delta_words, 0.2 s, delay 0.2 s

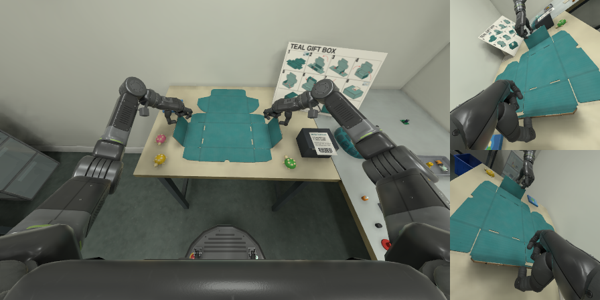R 225 492 501, -11 99 6, -91 -12 38, 25, tips 16 20 105, 16 77 107, 6 43 74, -10 40 66, -21 39 59. L -201 492 508, 11 99 5, -93 12 -35, 26, tips 16 -19 106, 16 -77 107, 6 -44 74, -10 -40 66, -21 -39 60. Base. Head 0 52. Camera 557, 0 82 58, 100 0 0

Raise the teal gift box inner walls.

R left 48 down 12 away 4 cw 8 open 3t501496501i500500500m500500500r500500500l500500500 L right 49 down 11 away 4 ccw 8 open 1t501502501i500500500m500500501r500500500l500500500 B500500500
